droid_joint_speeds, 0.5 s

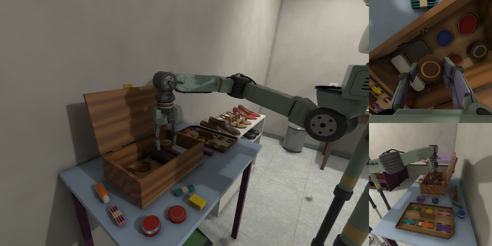R joints 18 99 -85 89 -80 95 -79, 714 254 124, -1 0 -100, 47 88 -1, 55. Torso joints 616. Base. Camera 263 700 456, 58 -73 -36, -77 -63 3

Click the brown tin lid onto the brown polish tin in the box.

[-0.47, -0.14, -0.16, -0.73, -0.13, -0.10, -0.26, 0.62, 0.000, 0.000, 0.000, 0.000]
